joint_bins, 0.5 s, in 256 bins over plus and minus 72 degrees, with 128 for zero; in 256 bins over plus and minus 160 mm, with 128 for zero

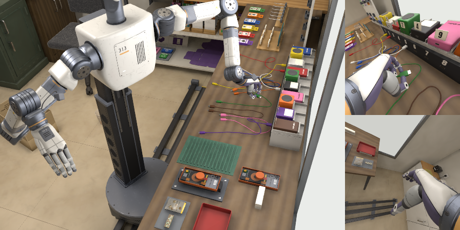R joints -14 59 56 126 75 -102 9, 361 -479 372, 0 0 -100, 100 0 0, 96, tips 15 -12 123, 21 106 124, 4 106 125, -13 107 122, -28 104 102. L joints 77 80 -128 109 24 -70 168, 384 546 47, 34 6 -94, 12 -99 -2, 4, tips 18 -33 106, 19 -60 108, 6 -45 64, -10 -43 57, -22 -42 52. Torso joints 790. Base. Camera 1218 -696 1237, -58 47 -66, 67 74 -6

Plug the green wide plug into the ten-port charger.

128 128 128 128 128 128 128 255 128 128 128 128 128 128 128 128 128 128 128 128 128 128 128 108 110 160 98 157 115 133 0 128 127 127 129 129 127 128 128 128 128 128 128 128 128 127 127 128 128 128
